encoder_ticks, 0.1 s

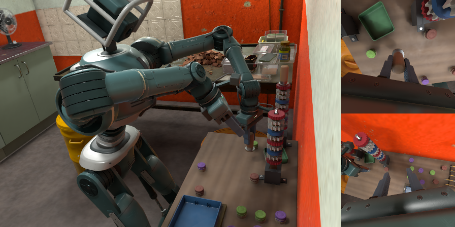R joints 128 42 -117 123 -97 55 61, 466 -101 305, 52 23 -82, 40 -92 0, 42. L joints 100 32 -119 98 -85 65 39, 467 145 107, 1 -1 -100, -40 -91 0, 27. Torso joints 385. Base. Camera 597 -815 741, -38 80 -46, 92 37 -12
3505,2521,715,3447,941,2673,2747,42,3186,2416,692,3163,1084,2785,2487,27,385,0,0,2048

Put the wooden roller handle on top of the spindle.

3505,2521,715,3447,941,2673,2748,42,3247,2456,716,3234,1111,2840,2433,21,385,0,0,2048
